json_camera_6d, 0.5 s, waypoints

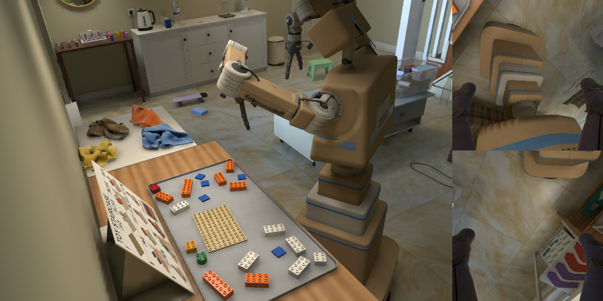R 322 -374 1692, 8 87 49, -57 45 -69, 126, tips 0 -74 146, 0 74 147. L 104 -147 1483, 40 71 58, 23 -69 68, 126, tips 0 75 146, 0 -74 147. Base. Camera 814, -8 -86 -50
{"right": {"position": [0.322, -0.374, 1.692], "rotation": [0.820, 0.223, -0.526, -0.566, 0.448, -0.692], "gripper": 0.126, "thumb": [0.000, -0.074, 0.146], "index": [0.000, 0.074, 0.147]}, "left": {"position": [0.104, -0.147, 1.483], "rotation": [-0.884, 0.139, 0.446, 0.234, -0.695, 0.680], "gripper": 0.126, "thumb": [0.000, 0.075, 0.146], "index": [0.000, -0.074, 0.147]}, "base": [0.000, 0.000, 0.000]}

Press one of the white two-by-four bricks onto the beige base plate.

{"right": {"position": [0.322, -0.374, 1.691], "rotation": [0.821, 0.224, -0.526, -0.566, 0.449, -0.692], "gripper": 0.126, "thumb": [0.000, -0.074, 0.146], "index": [0.000, 0.074, 0.147]}, "left": {"position": [0.090, -0.074, 1.457], "rotation": [-0.723, 0.659, 0.207, -0.387, -0.634, 0.669], "gripper": 0.126, "thumb": [0.000, 0.075, 0.146], "index": [0.000, -0.074, 0.147]}, "base": [0.000, 0.000, 0.000]}
